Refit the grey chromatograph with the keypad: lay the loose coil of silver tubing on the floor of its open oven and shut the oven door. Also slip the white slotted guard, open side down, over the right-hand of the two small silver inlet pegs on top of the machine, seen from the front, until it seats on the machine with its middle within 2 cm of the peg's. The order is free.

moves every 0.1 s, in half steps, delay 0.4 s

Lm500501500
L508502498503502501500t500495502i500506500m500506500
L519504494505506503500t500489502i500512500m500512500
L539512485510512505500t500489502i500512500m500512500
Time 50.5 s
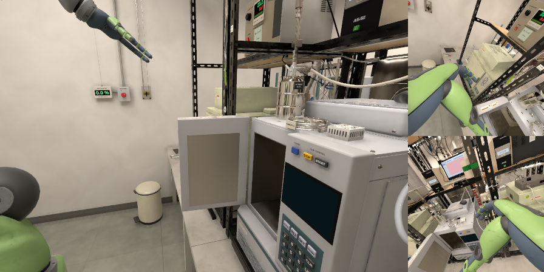C515 R505466275503563577600496500118t515472641i523610644m506610644e419470165 L450473409577562487499481402118t515527641i523390644m506390644e346468325

L564518476517520507500t500492503i500512500m500512500
L587526468524526509500t500490500i500512500m500512500
L604530463529530512500i500512500m500512500
L615534457531534513500t500495498i500512500m500512500
L618534454531536513500t500495500i500512500m500512500
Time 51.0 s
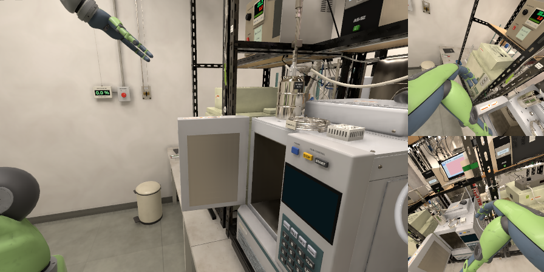C515 R505466275503563577600496500118t515472641i523610644m506610644e419470165 L452473409576563487497483402102t515518643i523401644m506401644e346468325

L620536454531538513500t500493499i500512500m500512500
L620536454533536513500t500491499i500511500m500511500
L620536454533536513500t500493500i500505500m500505500
L619534452533536513500t500491501i500503500m500503500
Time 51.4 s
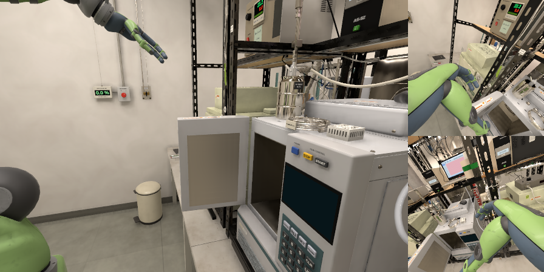C515 R505466275503563577600496500118t515472641i523610644m506610644e418470165 L466478403570570485483496402079t515510646i523416644m506415644e349466330

L619534452534538514500t500488502
L619534452534538514500t500499500i500502500
L620536454534538514500t500493501i499507498m500504499
L619536452531536513500t500498500i500501500m500501500
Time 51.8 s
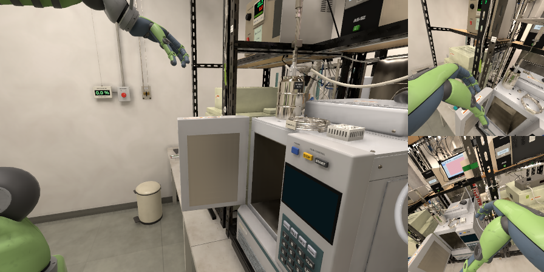C515 R505466275503563577600496500118t515472641i523610644m506610644e418470165 L484484396562577485464511407058t515502645i523429644m506429644e356463337

L619536452531536513500t500495500i500498500
L619536452531536513500t500497500i500499500m500499500
L621536451533538513500t500490501i500505499m500503499
L619536452533538513500t499499500i500499500m500499500
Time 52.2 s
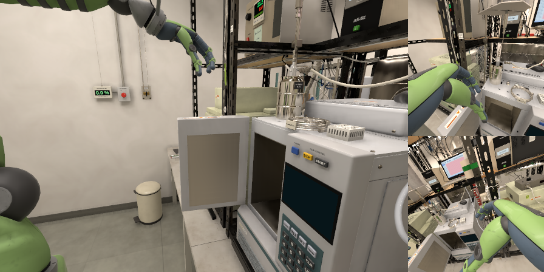C515 R505466275503563577600496500118t515472641i523610644m506610644e418470165 L502490388552584488445523420048t515494646i523432643m506431644e368459345

L618536450533538513500
L618536450531536513500
L615536451531534511500t500502500
L607534454528532510500
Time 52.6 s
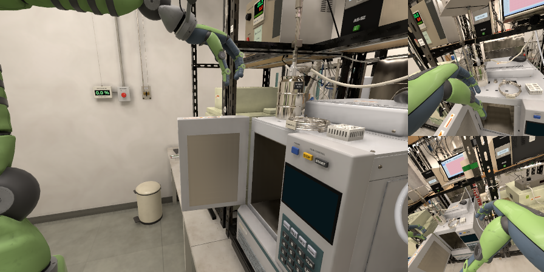C515 R505466275503563577600496500118t515472641i523610644m506610644e418470165 L520496381544590494429531437039t515487646i523433643m506432643e382457355

L589528462526528509500
L566520469519522507500
L540512481512514505500
L520506490
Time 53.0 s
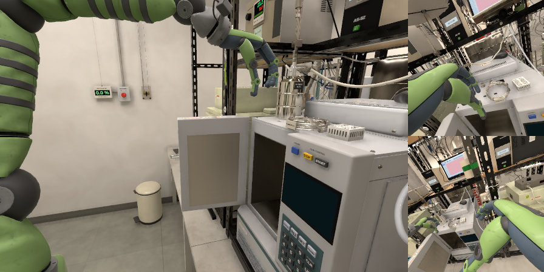C515 R505466275503563577600496500118t515472641i523610644m506610644e418470165 L538502374537593502416534458042t515487646i523431643m506430643e400460367

hold
hold
hold
hold
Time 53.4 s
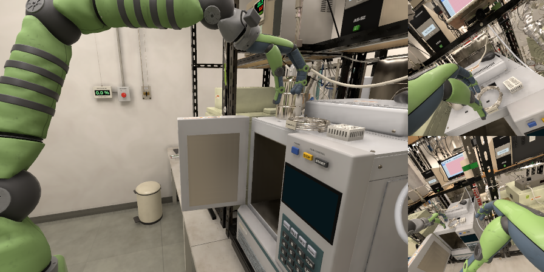C515 R505466275503563577600496500118t515472641i523610644m506610644e418470165 L550506369533594508410534473043t515488646i523431643m506430643e414464374

hold
L496496501
L494496502
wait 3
L497498499
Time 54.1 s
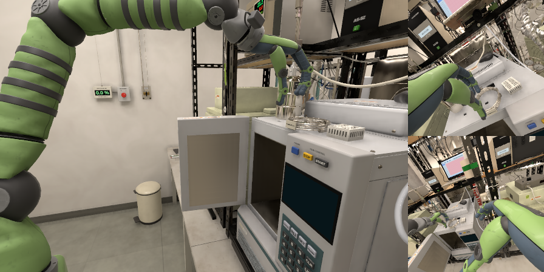C515 R505466275503563577600496500118t515472641i523610644m506610644e418470165 L552507368533594509409534475043t515488646i523431643m506430643e415464375

L500506500t500495500i500504500m500505500
L504518501
L511540501m500505500
L516558503t500496500i500504500m500503500
L516572503t500495501i500502500m500501500
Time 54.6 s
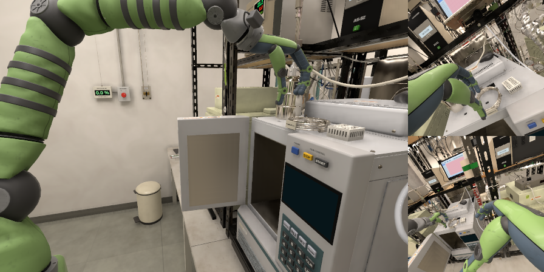C515 R505466275503563577600496500118t515472641i523610644m506610644e419470165 L551506369533594509409534475043t515488646i523431643m506430643e415464375

L513574502t500498500i500501500m500501500
L506562500t500497500i500501500m500501500
L502548499t500493500i500504499m500503499
L499528498t500501499i500501500m500501500
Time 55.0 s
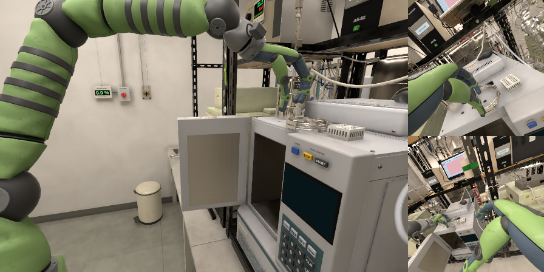C515 R505466275503563577600496500118t515472641i523610644m506610644e419470165 L553512369533594509409534475031t515482647i523436643m506436644e416465375

Lt500503500i500500501
L497504499m500499501
hold
hold
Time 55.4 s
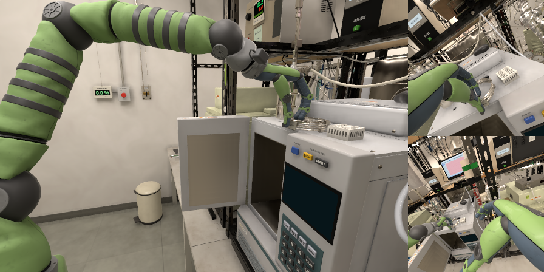C515 R505466275503563577600496500118t515472641i523610644m506610644e419470165 L555522369533594509409534475023t515476647i523439643m506438643e419466377

hold
Lt500498500i500503500m500503500
Lt500496500i500506500m500505500
Lt500496500m500505500
Lt500496500i500506500m500505500
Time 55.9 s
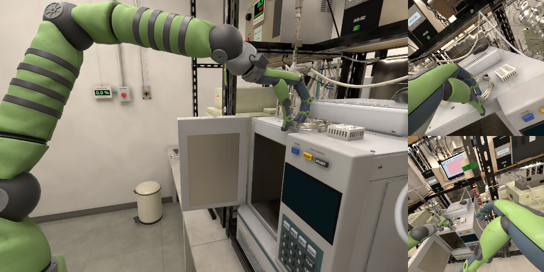C515 R505466275503563577600496500118t515472641i523610644m506610644e418470165 L555524369533594509409534475028t515481647i523438644m506438644e419466377

Lt500496500i500506500m500505500
Lt500496500i500506500m500505500
Lt500496500i500506500m500505500
Lt500496500i500506500m500505500
Lt500501499i500501499m500506499
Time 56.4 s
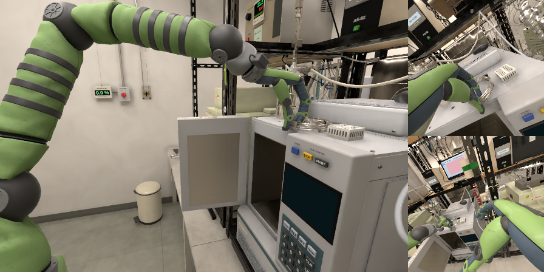C515 R505466275503563577600496500118t515472641i523610644m506610644e418470165 L555524369533594509409534475018t515477647i523444644m506443644e419466377

Lt500493500i499506497m500502498
Lt501481499i498510494m500504497
Lt502473498i497514493m500506496
L497496499
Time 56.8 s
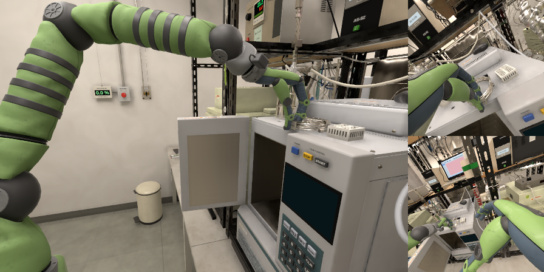C515 R505466275503563577600496500118t515472641i523610644m506610644e418470165 L555524369533594509409534475009t515474647i523450645m506449644e419466377

L496484499t503474498i496515493m499509496
L491468499
L477444501502502499500t503475497
L459430504
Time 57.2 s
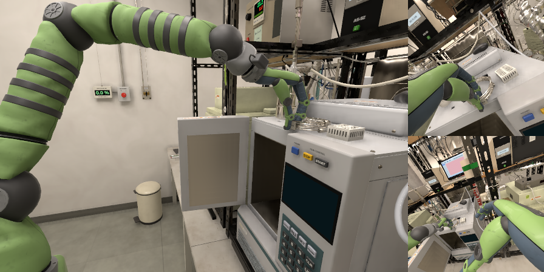C515 R505466275503563577600496500118t515472641i523610644m506610644e418470165 L555524369533594509409534475007t514472647i524451644m506449644e419466377

L425436513501504497500
L393454521501506496500
L368476527501508496500
L357492531501510496500
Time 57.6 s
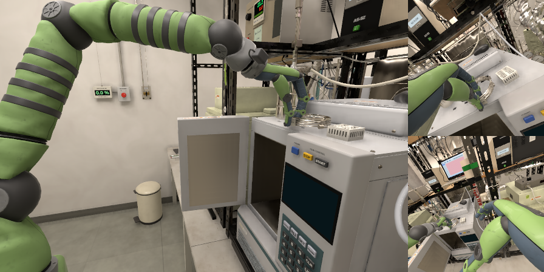C515 R505466275503563577600496500118t515472641i523610644m506610644e419470165 L554520369533594509409534475006t514471647i523451644m506449644e418466376

L357510533501510496500
L365532537501510496500t504476498m500510495
L389564533501510496500
L415596531499510496500
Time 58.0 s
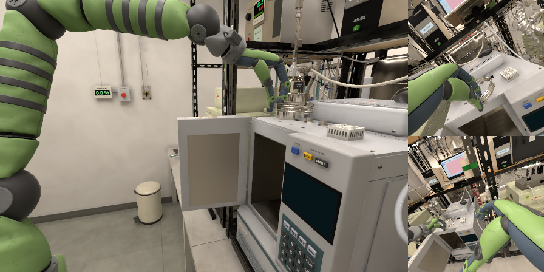C515 R505466275502563577600496500118t515472641i523610644m506610644e418470165 L541512372534593508409536478006t514471646i523451644m505449644e403461370

L449624525499508496500
L473638519499508498500
L492646515501506497500
L504646513501506497500
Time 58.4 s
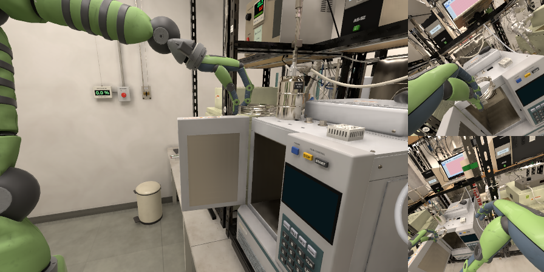C515 R505466275503563577600496500118t515472641i523610644m506610644e419470165 L520516377537593507409538483006t514471646i523451644m506449644e383458358

L515646514501506497500
L523644514t505475498
L532642515500504500500
L541640516500504500500
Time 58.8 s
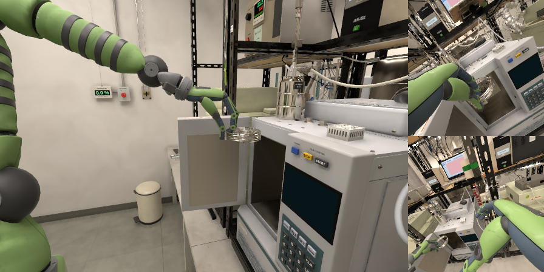C515 R505466275503563577600496500118t515472641i523610644m506610644e419470165 L514536380539592505409540487006t514471646i523451644m506449644e382459362

L545638517
L549636516e649544545
L547628517
L544616513
